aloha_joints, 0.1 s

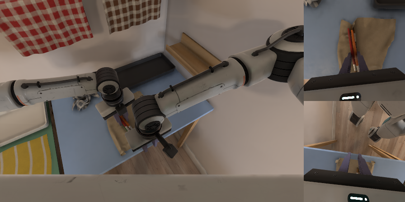R joints 86 8 -111 114 77 -73 79, 286 8 58, 0 0 -100, -50 87 0, 29. L joints 66 35 -89 105 67 -83 -70, 405 129 28, 0 1 -100, 63 -78 0, 23. Torso joints 376. Base. Head 0 56. Camera 141 0 573, 56 0 -83, 0 -100 0
[1.152, 0.611, -1.559, 1.833, 1.175, -1.446, -1.218, 0.18, 1.496, 0.143, -1.932, 1.993, 1.341, -1.269, 1.378, 0.23, 0.376, 0.000, 0.000, 0.000, 0.000, 0.976]

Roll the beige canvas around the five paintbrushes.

[1.158, 0.610, -1.555, 1.839, 1.181, -1.454, -1.214, 0.15, 1.496, 0.143, -1.932, 1.993, 1.341, -1.269, 1.379, 0.23, 0.376, 0.000, 0.000, 0.000, 0.000, 0.976]
